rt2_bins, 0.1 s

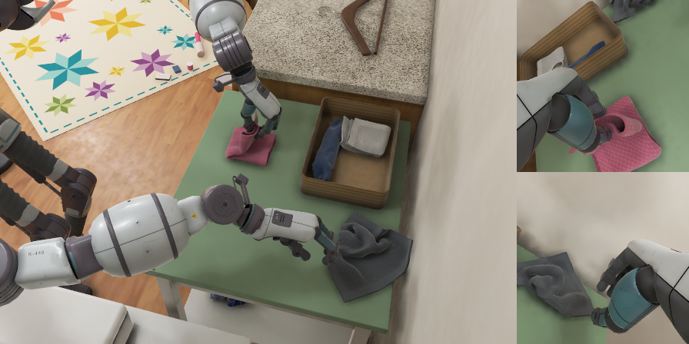R 984 -252 113, 44 0 -90, 90 1 44, 30, tips 21 33 153, 30 83 155, 6 83 155. L 753 129 73, -23 0 -97, -97 4 23, 0, tips 22 -48 153, 29 -69 154, 5 -66 154. Camera 1004 -855 1079, -16 63 -76, 97 23 -1

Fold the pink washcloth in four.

0 128 128 128 128 128 128 190 128 128 128 128 128 128 128 128 128 130 128 126 128 130 128 255 128 128 128 128 128 128 128 128 128
